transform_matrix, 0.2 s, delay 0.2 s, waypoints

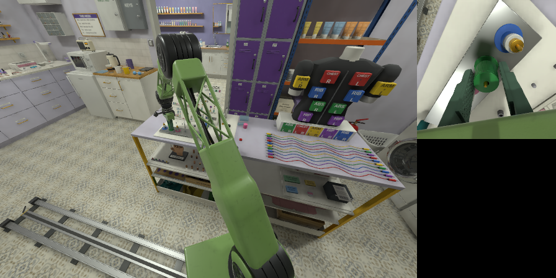R 920 212 893, 0 0 -100, 95 32 0, 38. Base. Head -16 40. Camera 22 172 1495, 74 -21 -64, -27 -96 0
matrix: -0.318 0.948 0.004 0.920 0.948 0.318 -0.003 0.212 -0.004 0.003 -1.000 0.893; gripper: 0.038
base: 0.000 0.000 0.000
head: -0.273 0.697

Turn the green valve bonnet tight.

matrix: -0.470 0.883 0.005 0.920 0.883 0.470 -0.002 0.212 -0.004 0.004 -1.000 0.893; gripper: 0.024
head: -0.287 0.698
